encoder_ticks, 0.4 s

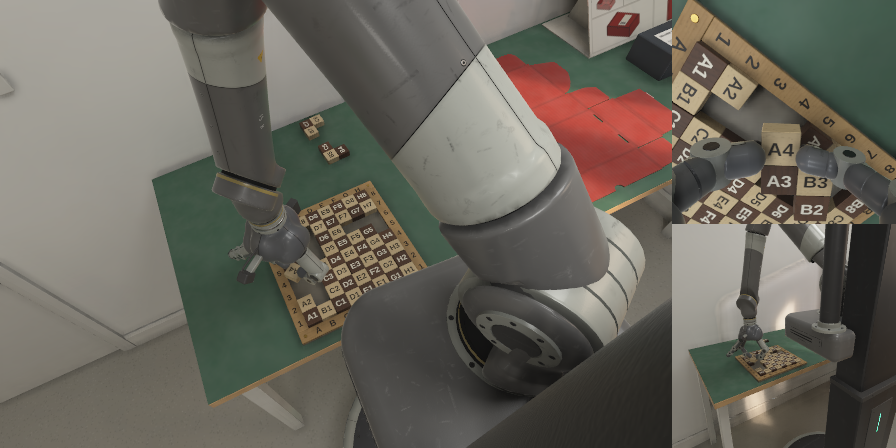R joints -33 36 2 131 -15 15 3, 371 217 60, 0 -2 -100, 77 64 -2, 21, tips 0 -26 158, 30 124 157, 0 19 161, -30 126 156. Torso joints 818. Base. Camera -39 189 775, 55 -10 -83, -34 -93 -12
1669,2461,2076,3543,1881,2223,2077,21,0,-26,158,30,124,157,0,19,161,-30,126,156,818,0,0,2048

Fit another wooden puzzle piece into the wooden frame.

1581,2462,1983,3545,2119,2219,2405,7,0,-18,155,30,128,154,0,7,154,-30,127,154,818,0,0,2048
